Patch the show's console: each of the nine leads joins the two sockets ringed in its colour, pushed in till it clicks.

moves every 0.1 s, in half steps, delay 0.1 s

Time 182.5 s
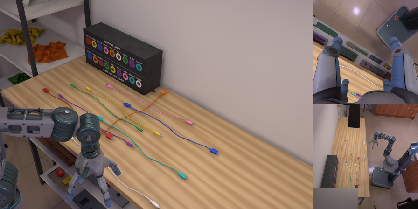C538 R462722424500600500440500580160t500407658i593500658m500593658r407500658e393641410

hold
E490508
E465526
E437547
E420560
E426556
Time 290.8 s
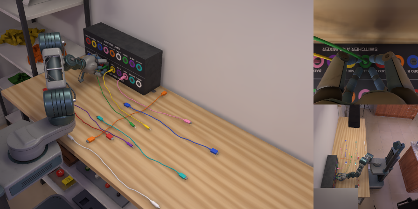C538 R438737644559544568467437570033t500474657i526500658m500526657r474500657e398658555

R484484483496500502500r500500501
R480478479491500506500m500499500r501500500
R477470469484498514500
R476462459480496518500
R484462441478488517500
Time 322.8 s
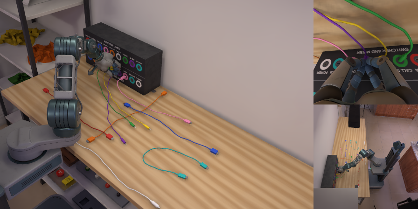C538 R458734627547578541495456590000t500490659i515500660m500508657r490500657e421653537

Rt500497496i496500493m500503497r499500496
Rt500487499i509500498m500516501r486500500
Rt500485500i511500499m500516502r485500501
Ri512500501
Rt500496500i505500500m500512503
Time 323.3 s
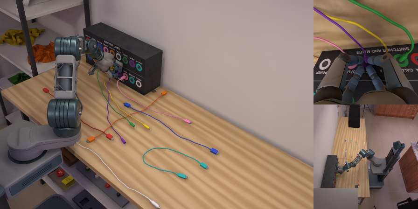C538 R459734627547578541495456590021t500476657i522500657m500517655r479500656e421654538

Ri501500500m500512503r496500501
Rt500501500m500513503
Rm500514504r496500501
R502498504m500515505r496500502
R502496504m500515506
R502496504m500516506
Rm500517506
R504496505m500518506r497500501
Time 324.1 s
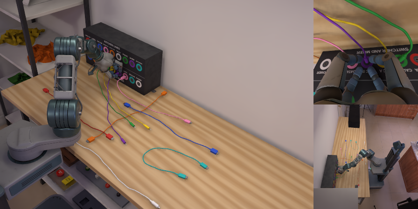C538 R458734627547578541495456590027t500475657i525500657m500520655r475500657e421653537

R504498505504498498500m500518506
R502498504507496493500m500519506
R501500503511494490500m500520506
R499502502514494485500m500520506
R500506500518490483500r500500501
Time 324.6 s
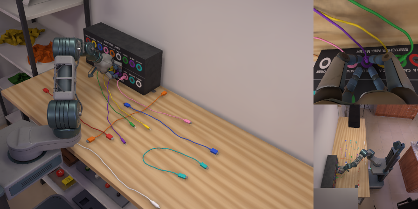C538 R458734626549574545491453588029t500475657i525500657m500523657r473500658e420653536

R498508499520488482500m500519505r502500499
R499508497519490484500r502500499
R498506499517492484500
R497504501513492489500m500513503
R499502502510494492500m500510502
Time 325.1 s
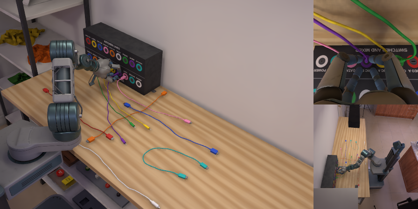C538 R457735626555557561474442577038t500475657i525500657m500532660r474500658e417655533

R503502499m500507502
Rm500504501
Rm500502501
Rm500500501
Rm500498500
Rm500497499
R502502501m500496499
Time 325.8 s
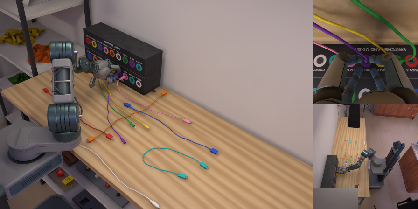C538 R457735626556553564471440575039t500475657i525500657m500533660r474500658e417655532

R501502503m500496498
R501500506m500495498
Rm500496498
R502500501m500497499
hold
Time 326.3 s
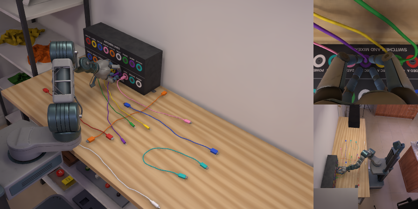C538 R457736626556553564471440575033t500475657i525500657m500527658r474500658e417656533

Rt500504500i496500500m500495500r505500500
Rm500495500
Rt500505500i496500500m500495500r505500500
Rt500505500i496500500m500495500r505500500
Rt500505500i496500500m500495500r505500500
Rt500499500i501500500m500495500r505500500
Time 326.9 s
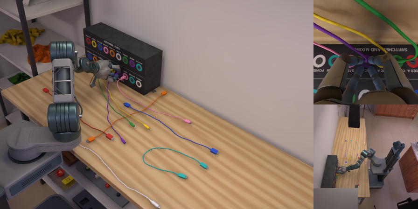C538 R458736626556553564471440575021t500480658i521500657m500520658r480500658e417656533

Ri501500500m500495500r505500500
R500500500m500495500r505500500
Rm500495500r505500500
Rm500495500r505500500
Rm500495500r506500500
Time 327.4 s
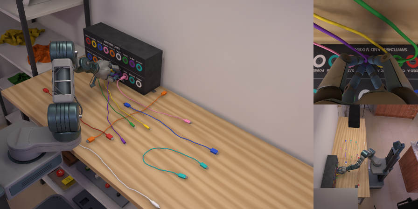C538 R458736626556553564471440575016t500479658i522500658m500514658r487500658e417656533

Rm500494500r506500500
Rt500505498i493500497m500492496r508500496
Rt500514493i479500489m500478486r521500486
Rt500522488i468500480m500467475r533500475
Rt500522487i467500479m500466473r534500473
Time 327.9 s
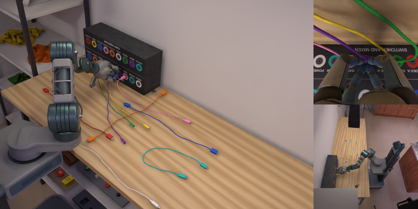C538 R458736626556553564471440575009t500482656i518500656m500510658r491500658e417656533

hold
Rt500520488
hold
R500498500i469500479
hold
R500500500
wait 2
R500502500
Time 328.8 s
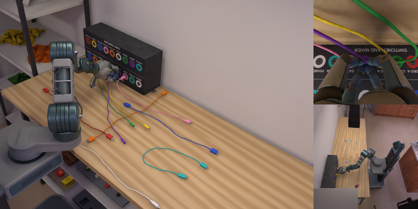C538 R458736626556553564471440575006t500483656i517500656m500509657r492500657e417656533

hold
hold
R502500501
R502500504503500499500
R506502506504500498500
R508502510505500496500
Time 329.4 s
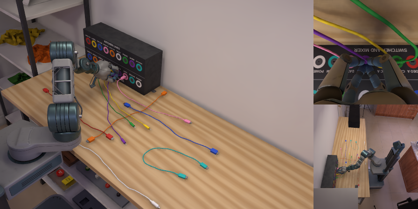C538 R457736626556553564471440574006t500484656i517500656m500509657r492500657e417656533

R513502513506500494500
R516502517507500493500
R514502516508500495500
R516500517508500495500
R518502520509500494500
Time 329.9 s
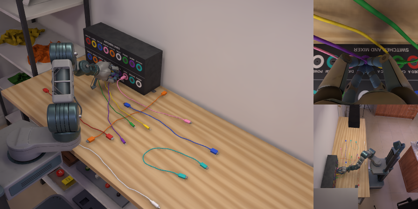C538 R458737627557548566469438572006t500483655i517500656m500509657r492500657e416659535

R520502521
hold
R520500521
hold
hold
R515500514t500518491i473500483m500471478r529500478
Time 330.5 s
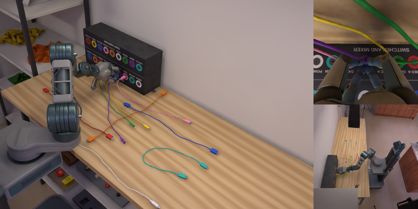C538 R458737628558546567467438571006t500483655i516500655m500509657r492500657e416660536

R511500509t500507496i487500492m500488489r512500489
R507500504t500495501i503500500m500509498r490500498
R503500502t500491502i509500502m500517500r483500500
R503502499t500491503i510500503m500515502r484500502
Rt500494502i509500503
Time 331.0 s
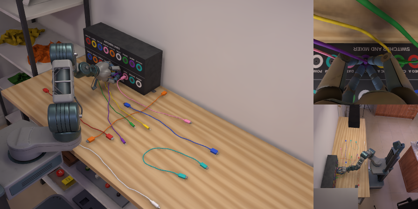C538 R459737628559545568467437570022t500476657i522500656m500518655r482500655e416660535

Rt500499500m500508502r492500502
R502500501i504500501m500507502r493500502
Rm500508502r492500502
Ri501500500m500507503r492500503
Rm500507503
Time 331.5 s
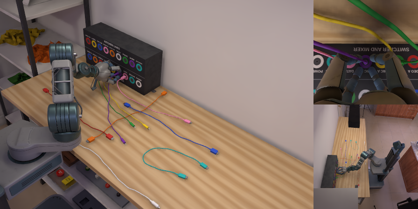C538 R458737627559544568467437570031t500474657i529500658m500524656r476500656e415660535

R502498501i499500500r493500503e500504496
R498494496i498500499m500507502e499502490
R493488489499500502500m500507502
R485482482494500506500i498500499
R476474474488500509500m500498500r502500500
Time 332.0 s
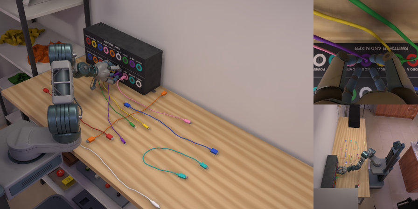C538 R457735625558545567468437570038t500474657i528500658m500531659r470500659e415659533

R472466462482502515500m500496499r504500499
R474460451479508520500t500499500
R483464436480520518500r502500499
R490472424484530514500i501500500r500500499
R500480420490536508500
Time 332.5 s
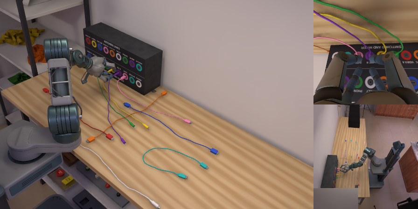C538 R451727614556561556480444580035t500473657i527500657m500528658r473500658e415647522

R507486420494538506500t500499500m500501499
R511490420498540503500i501500500m500501500r499500500
R510490422498540503500t500498500i501500500r498500500
R510490422496540502500i501500500m500501500r499500500
R511492420496540502500i501500500m500501500r499500500
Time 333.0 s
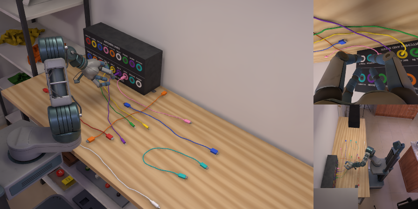C538 R453723591567567531515447584038t500471657i528500657m500528658r472500658e413643516

R511492420499540502500i501500500m500501500r499500500
R511492420499540502500t500499500i501500500m500501500
R511496420499540502500i501500500m500501500r499500500
R511500420499540502500
R511502420498540503500
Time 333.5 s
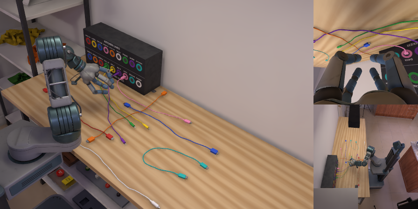C538 R455721569572569506544448574040t500470657i530500657m500530658r470500658e412641513

R511504420498540503500e503506488
R511508420499540502500
R511510417501540503500
R510510422501540503500
R511510420501540503500
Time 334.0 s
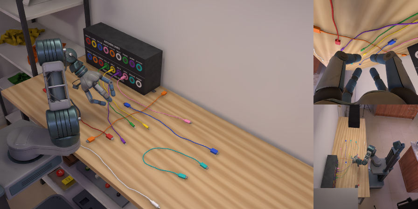C538 R457723547567571481568450553041t500470657i530500657m500530658r470500658e413642508

R510510419501538503500
R509510421500538504500
R509512421500538504500
R510516426501536503500
R512522435502530501500
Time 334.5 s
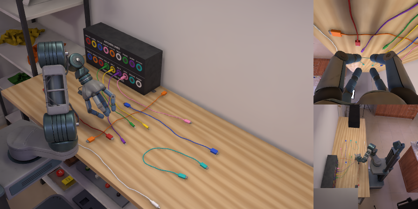C538 R459726525555573460584452526041t500470657i530500657m500530658r470500658e417641502

R511526451501522503500
R508526472
R505522489
R504512498500500500500
hold
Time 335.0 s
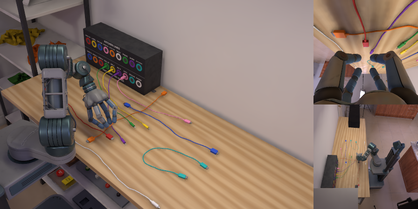C538 R461732516548574453587453515041t500470657i530500657m500530658r470500658e419642498

hold
hold
hold
R500508500498498496500
R500518500494494491500
R500530500488490488500
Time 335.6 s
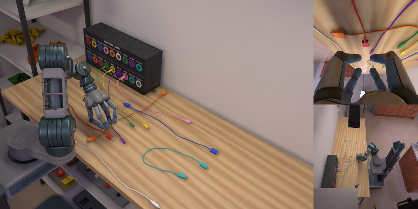C538 R461733516549574453587452515041t500470657i530500657m500530658r470500658e419642499

R501540498488490485500
R499548497490490489500
R499550497494494494500
R501540498
R500526500500498500500
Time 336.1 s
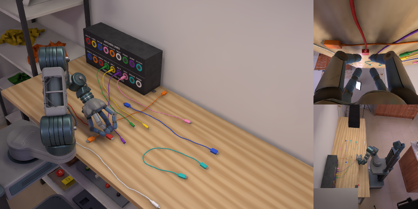C538 R462744515560563451580445526041t500470657i530500657m500530658r470500658e414650509

hold
R500504500500500500500
hold
Rt500499501
Ri502500501
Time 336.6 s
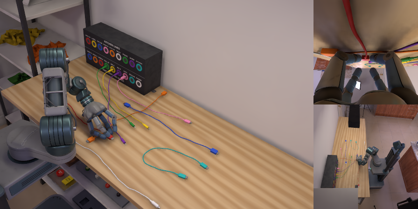C538 R462747515560563451579445527040t500471657i529500657m500530658r470500658e414652511

Rt500498501
Ri503500501
R500504500t500497501
R500506500t500504501i496500501m500494500r506500500
Rt500511501i490500501m500487500r512500500
R503506499t500506501i496500501r512500500
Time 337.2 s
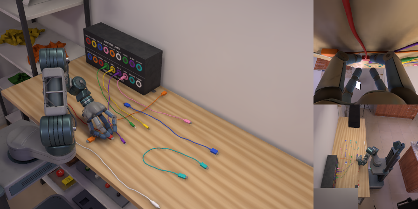C538 R462747515560563451579445527037t500473657i527500657m500529658r471500658e414652511

R503506499t500502499i499500499m500496499r504500499
R504508498t500509494i487500493m500492494r508500494
R504508498t500516491i476500487m500482488r518500488
R504508498t500521488i469500482m500476484r524500484
Rt500520489i470500483m500483489r517500489
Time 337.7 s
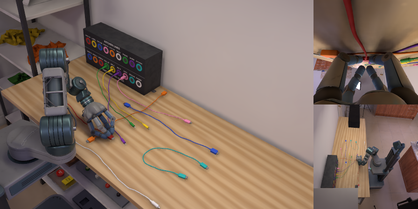C538 R462748515560563451579445527016t500477657i524500657m500512653r488500652e414653511

Rt500521490
hold
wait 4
R501498498
R502488497
R501472498
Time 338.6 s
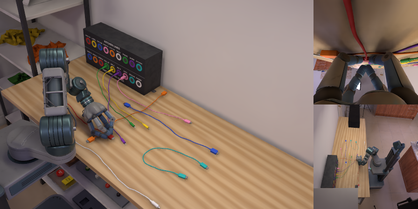C538 R462748515560563451579445527013t500477657i524500656m500509651r491500651e414652511

R499458502t500515493i477500489m500493496r507500496
R496444510500496500500t500509496i485500494m500501501r499500501
R493438519500492500500t500510496i484500493m500499500r501500500
R483444543500484500500i483500492
R473456570498476499500t500512495i479500490m500495497r506500497
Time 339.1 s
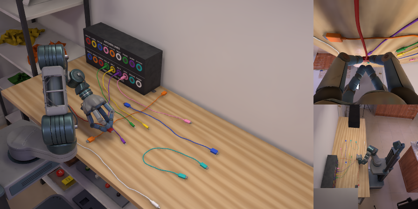C538 R461736517561564453579445529015t500477657i525500657m500511652r489500652e414646506

R467470588498470499500t500515493i476500488m500492495r508500495
R465478596499466497500t500517492i473500486m500489493r511500493e474494543
R464480597499466497500t500515493i475500488m500491495r508500495
R463482599500464500500t500509496i484500493m500501500r499500500
R464482597500464500500
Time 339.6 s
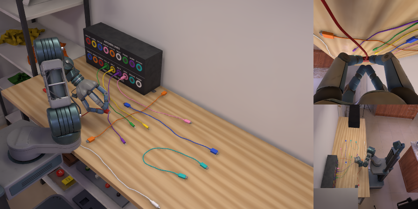C538 R455728537571563469569445547013t500478657i525500657m500510651r490500651e409643514

R463480595501466498500t500511495i481500491m500497498r503500498
R463482599501466498500t500513494i478500489m500493496r507500496
R464484597500464500500t500515493i475500487m500490495r510500495
R465488596500464500500t500517491i472500484m500488493r512500493
R464494597500464500500t500519490i469500482m500486491r514500491
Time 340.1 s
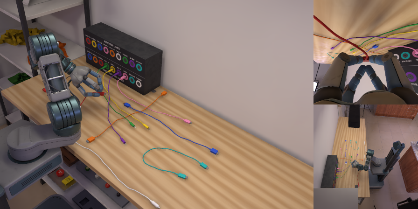C538 R444723567577563495549446568013t500477657i525500657m500510651r490500651e403644523

R464502597501464498500t500520490i468500481m500485490r515500490
R464508597503464499500t500519490
R465514596502464501500r514500491
R465518596502464501500
R465520596500464500500e491522523
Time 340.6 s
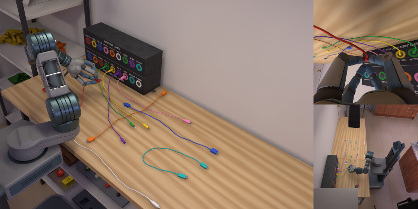C538 R435723594575563520525446580012t500478656i525500657m500509651r491500651e398646531

R465518596500464500500
R465520596502464501500
R464520597502464501500
R467520597502464501500
R470520592502466501500
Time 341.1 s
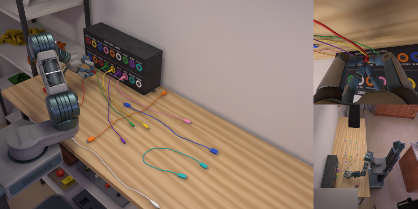C538 R426728621565563542498446584012t500478656i525500657m500509651r491500651e395652540

R480518586502470501500
R490516581502474501500
R510516567502484501500
R524514552502492501500
R525510536
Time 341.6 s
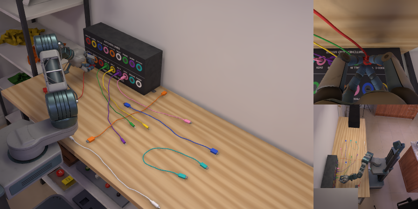C538 R421732642554563556479445581012t500478656i525500657m500509651r491500651e396658549

R519506523
R512502512t500516492i471501483m500489493r511500493
Rt500510496i479501490m500497498r503500498
Rt500507498i484502493m500501501r499500501
Rt500508497i483502492
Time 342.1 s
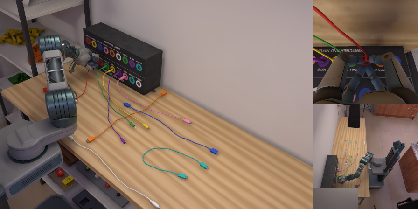C538 R426734649553563558478445580012t500478656i525500657m500509651r490500651e399660553

Ri483502492
Ri484502492
Ri484502492r502500499
Ri484502492m500498499
Ri484502493
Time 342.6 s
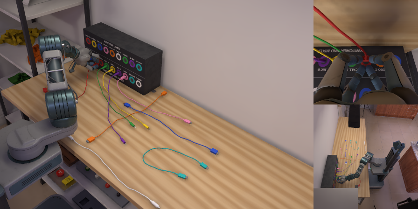C538 R426734649552563558478445580016t500476657i525500657m500511653r488500652e399660553

Ri484502493
Rt500511495i481502491m500496497r504500497
R503500502502500501500t500515494i476501488m500491495r509500495
R507502504503500502500t500515493i475501487m500491494
R509502505505502503500i475501487m500492495r508500495
R506500506506502501500i475501487
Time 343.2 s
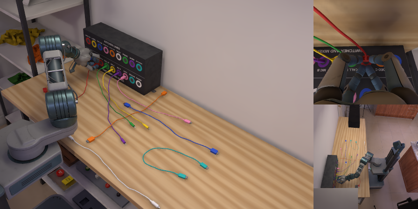C538 R427734650552562558478444580014t500477657i524500657m500510651r490500651e399660553

R504500505i475501487
R504500505i475502487
R506500506i475502487
R504500505i475502487
R504502505501500503500i475502487
